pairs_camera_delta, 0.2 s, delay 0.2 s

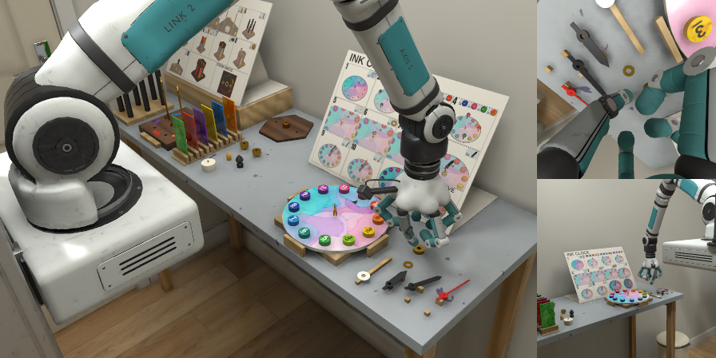R 276 113 977, 7 85 53, 77 -38 51, 20, tips 0 0 147, 26 -8 108, 16 22 109, -16 22 108, -25 -9 109. Base. Camera 721, -7 -83 -55

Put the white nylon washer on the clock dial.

position x=+1 y=-2 z=-1 rotation rx=+1.6 ry=-0.2 rz=-0.1 grip=+1 thumb thumb_x=+0 thumb_y=+0 thumb_z=+0 index index_x=+0 index_y=+0 index_z=+0 middle middle_x=+0 middle_y=+0 middle_z=+0 ring ring_x=+1 ring_y=+0 ring_z=+0 little little_x=-1 little_y=+0 little_z=+0 | base forward=+0 left=+0 turn_left=+0.0
